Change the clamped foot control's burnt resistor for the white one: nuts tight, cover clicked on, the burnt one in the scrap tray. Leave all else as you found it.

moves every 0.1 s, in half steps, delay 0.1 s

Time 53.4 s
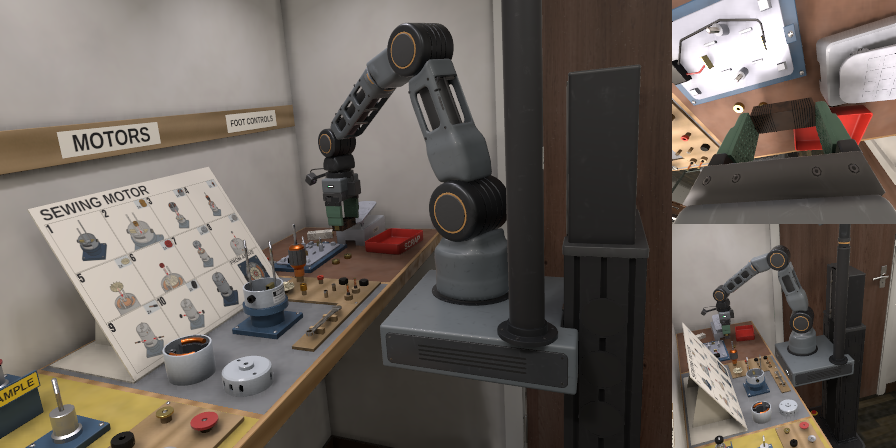C513 R498574567499600500551500586071e541479508

R603510508501510498500
R597516508501506498500
R578520508
R555518506501502498500
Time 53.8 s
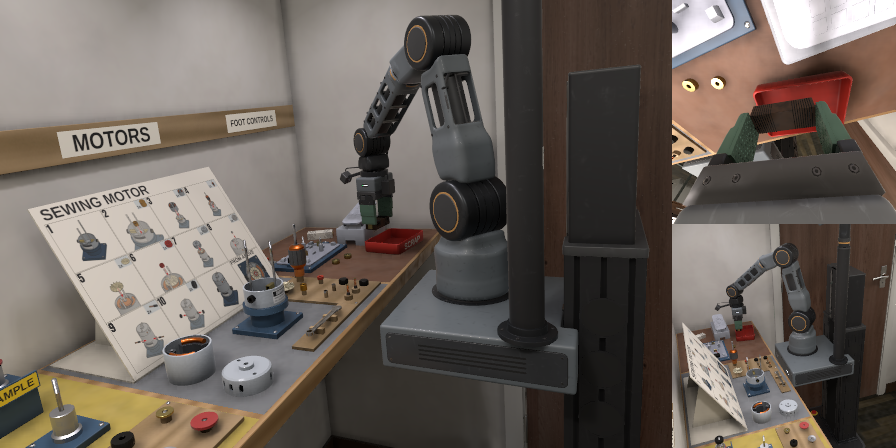C513 R519576569499600500557500582071e548478504

R532512505
R516506503
hold
hold
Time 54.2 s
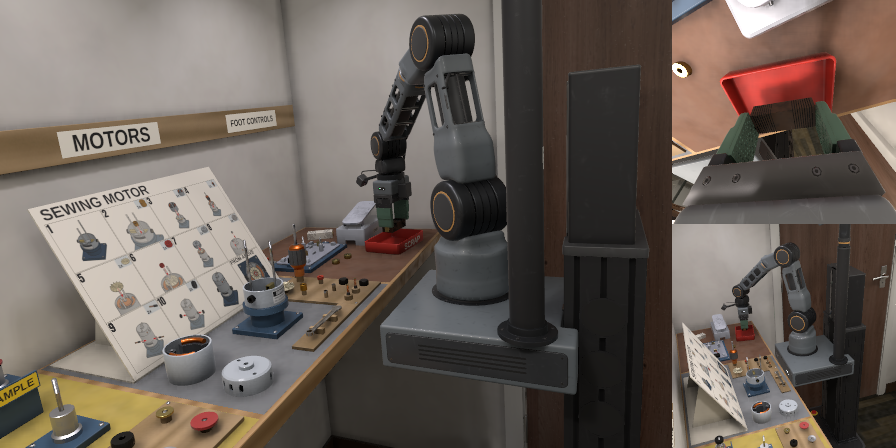C513 R527579570500600501557500582071e550478505

hold
R498508499
R496518499
R494530498
R494538500
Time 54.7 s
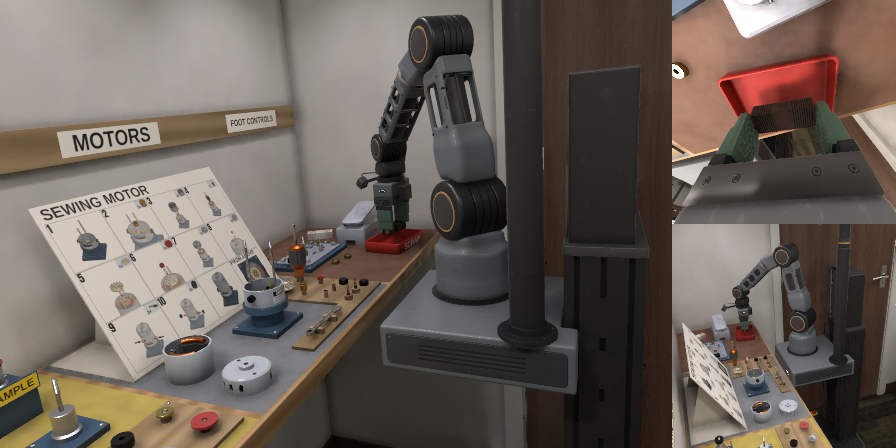C513 R527581570500600500557500582071e549478506

R498536499
R500528500
R500518500
R500512500500500500510
